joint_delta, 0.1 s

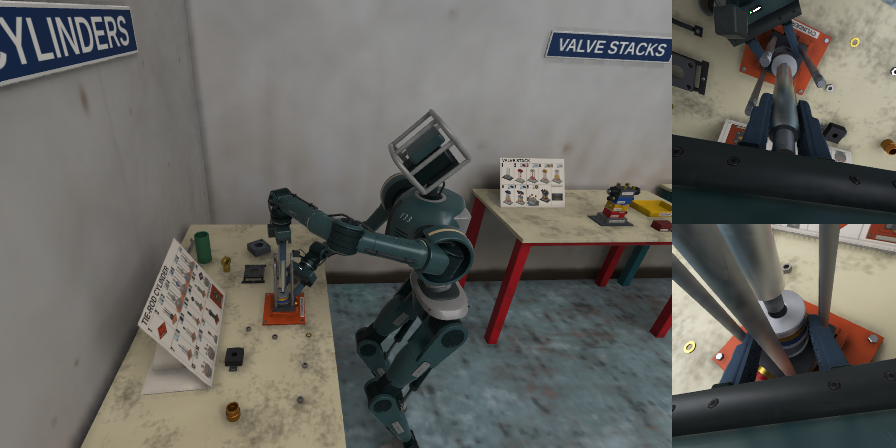R joints 23 24 -44 106 -150 46 4, 508 -4 63, 61 61 -51, 70 -71 0, 48. L joints 108 8 -103 69 110 -88 68, 517 5 247, 0 0 -100, -15 99 0, 25. Torso joints 394. Base. Camera 484 1091 967, -12 -87 -48, -99 10 5

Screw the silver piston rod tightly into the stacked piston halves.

R501500498494505504500491 L497504499504494507500491 B500500500
